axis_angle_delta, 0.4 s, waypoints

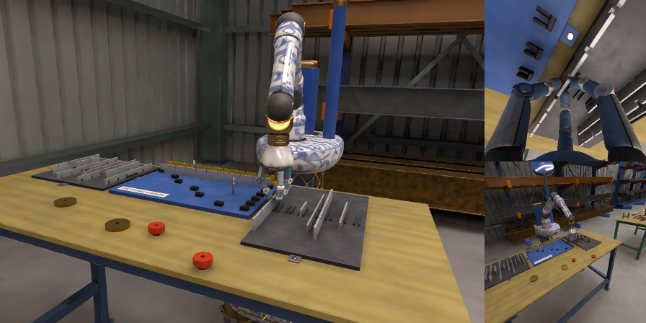R 533 106 893, 0 1 -100, -1 100 1, 16, tips 0 -16 146, 14 8 146, -14 8 146. Base. Camera 1396 363 1207, -90 -38 -23, -39 92 3

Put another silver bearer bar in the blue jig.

position: 0.0 0.0 -0.1; gripper: 0.7; thumb: 0.0 0.4 0.0; index: -0.4 -0.3 0.0; middle: 0.4 -0.2 0.0
base: 0.0 0.0 0.0
